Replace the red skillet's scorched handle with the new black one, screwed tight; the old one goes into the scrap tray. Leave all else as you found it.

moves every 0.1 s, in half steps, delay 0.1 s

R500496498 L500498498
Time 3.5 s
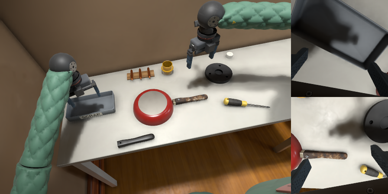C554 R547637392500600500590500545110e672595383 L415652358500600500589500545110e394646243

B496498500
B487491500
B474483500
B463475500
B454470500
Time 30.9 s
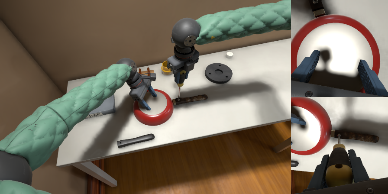C554 R522636366501600500594499533033e648580377 L490667360542589483462500407071e425574257

R502498498500618500500
R502498498500618500500
R502502498500618500500
R502496500500618500500
R502498500500614500500e492506501
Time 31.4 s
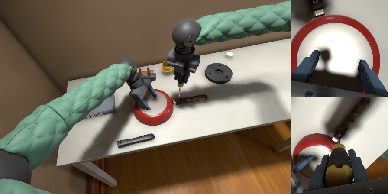C554 R522636366500600500575500434033e648582376 L490667360542589483462500407071e425573257

R502498500502614500500
R502498498502618500500
R500494498500616500500
R502500498500616500500
R502500500500618500500
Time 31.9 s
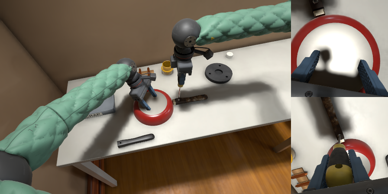C554 R522636366500600500482500402033e648583377 L490667360542589483462500407071e425574257

R502498500500616500500
R502498500500616500500
R502498500500618500500
R502500500502618500500
R502498500502618500500e492510499
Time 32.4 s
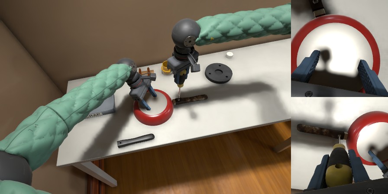C554 R522637367500600499406500466033e648586376 L490667360542589483462500407071e425574257

R502498498500616500500
R504498500500608500500
R504506500500570500500
R502510500500520500500
R502508498500460500500
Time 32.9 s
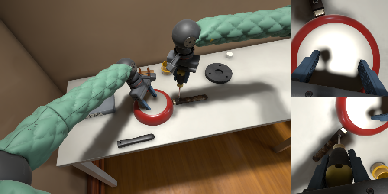C554 R522637367500600500411500545033e648588376 L490667360542589483462500407070e425574257

R502506498500412500500
R502506498500388500500
R502506498500382500500e492494501
R502506498500380500500
R502504498500382500500
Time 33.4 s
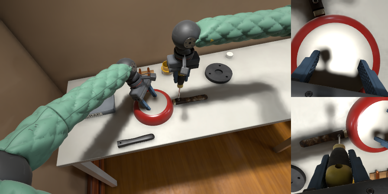C554 R522638367500600500405500468033e648586376 L490667360542589483462500407070e425574257

R502504498500378500500
R504504498500380500500
R504504498500380500500
R504504498500382500500
R504504498500382500500e492494501
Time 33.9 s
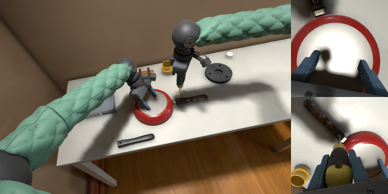C554 R522637366500600500481500402033e648584376 L490667360542589483462500407070e425574257

R504504498500380500500
R504504498500380500500
R504504498500382498500
R504504500500380498500
R504504500500380500500
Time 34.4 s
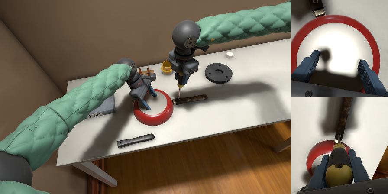C554 R522637366500600500575500434033e648582377 L490667360542589483462500407070e425575257

R504504500500382500500
R504504498500382500500e492494501
R502504500500382500500 Le509508515
R502504500500382500500
R502504500500382500500
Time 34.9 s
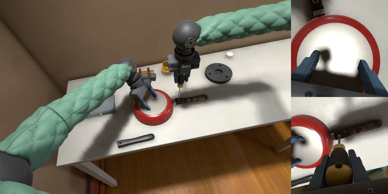C554 R522637366500600500595500532033e648579377 L490667360542589483462500407071e426574258

R504504498500382500500
R502504500500380500500
R502502500500388500500
R502492500500426500500
R502482498500478500500
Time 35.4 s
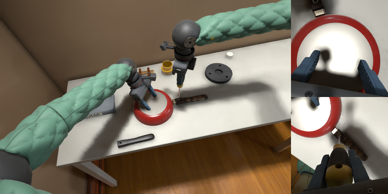C554 R522637367500600500526500597033e648578377 L490667360542589483462500407071e425574257

R502480498500540500500
R504488496500588500500
R504498498500612500500
R502498498500614500500
R502498498500618500500e488508499
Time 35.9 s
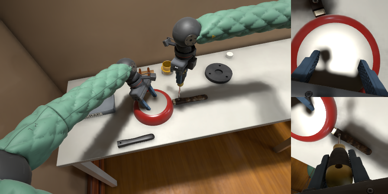C554 R523635367500600500573500569033e648579377 L490667360542589483462500407071e425574257

R502498498502618500500
R502498498502618500500
R502500498500618500500
R500498498500616500500e490510501
R500500498500618500500
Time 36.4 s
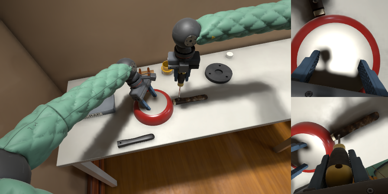C554 R522636366500600500596499472033e648579377 L490667360542589483462500407071e425573257

R502498498500618500500
R502494500500618500500
R502500500502618500500
R500498500502616500500
R502498498500616500500
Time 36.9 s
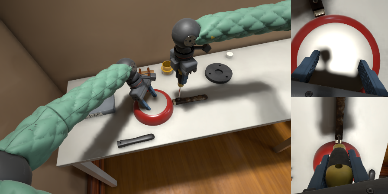C554 R522636366501600500524500403033e648581377 L490667360542589483462500407071e425574257

R502498498500618500500e490508499
R502500500500618500500
R502498500502618500500
R504500498500616500500
R502496500500616500500
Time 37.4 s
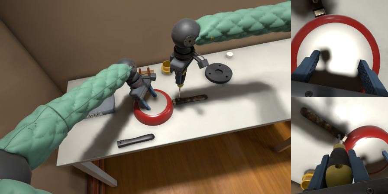C554 R522636366500600500428500431033e648583377 L490667360542589483462500407070e425574257

R502498500500614500500
R502498500502616500500e488510499
R502498500502616500500
R502498500500610500500
R502498498500570500500
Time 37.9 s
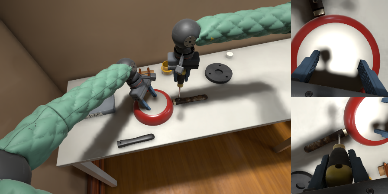C554 R522636367500600500404500527033e648585376 L490667360542589483462500407070e425574257

hold
R502496498500504500500
hold
R504498500
R504504500
R504510500500492500500
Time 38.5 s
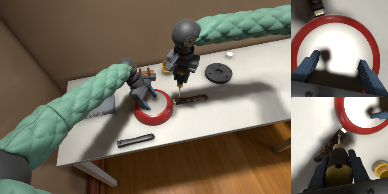C554 R522637367500600500411500546033e648586376 L490667360542589483462500407070e425574257

R502508498500454500500
R502506498500412500500e494496500
R502506498500390500500
R502504498500382500500
R502504498500382498500
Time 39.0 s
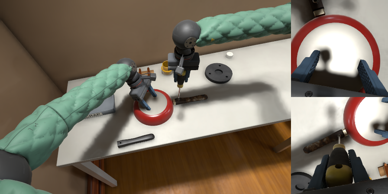C554 R522637367500600500401500486033e648584376 L490667360542589483462500407070e425574257

R502504498500382498500
R502504498500382500500
R504504498500384500500
R504504498500382500500
R504504498500382500500e494494500
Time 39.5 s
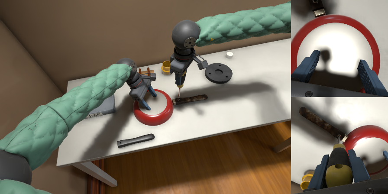C554 R522637366500600500462500408033e648583377 L490667360542589483462500407070e425574258

R504504498500382500500
R502504498500384500500
R502504498500380500500
R504504498500380500500
R504504498500382500500
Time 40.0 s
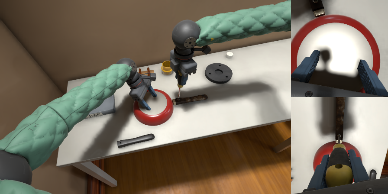C554 R522637366500600500560500420033e648580377 L490667360542589483462500407070e425574257

R504504500500382500500
R504504500500382500500
R504504500500382500500e496498500
R504504498500380500500
R502504500500382500500
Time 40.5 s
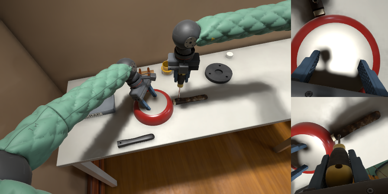C554 R522637366500600500599500511033e649579377 L490667360542589483462500407070e425574257

R502504500500382500500
R502504500500382500500
R502504498500380500500
R502502498500390500500e494498500
R504492498500426500500
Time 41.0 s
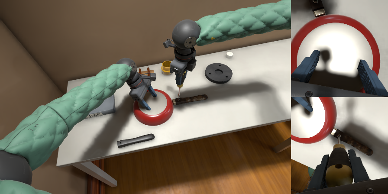C554 R522637367500600500541500591033e648578377 L490667360542589483462500407070e425574257

R504482498500476500500
R502480498500540500500
R502488498500588500500
R502496498500612500500
R502498498500618500500
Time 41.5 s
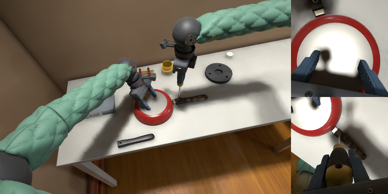C554 R523635366500600500558500582033e648577377 L490667360542589483462500407070e425574257

R502500498500616500500
R502498498500616500500
R502498498500616500500e492506499
R502498498500616500500
R500498498500616500500
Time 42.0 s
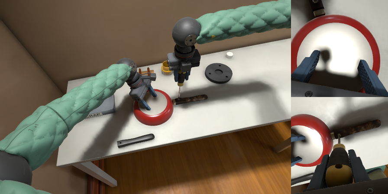C554 R522635366500600500600500492033e648577377 L490667360542589483462500407071e425573258

R502502498500616500500
R500496500502616500500
R502498500500616500500e494506500
R500500500500616500500
R502498500500614500500
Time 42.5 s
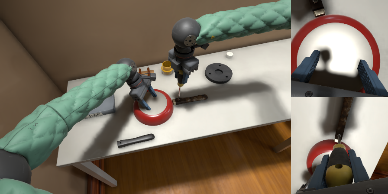C554 R522636366500600499544499410033e648579377 L490667360542589483462500407070e425574257

R500494498500618500500
R502498498500616500500
R502500500500618500500
R504500500500614500500
R504498500500616500500
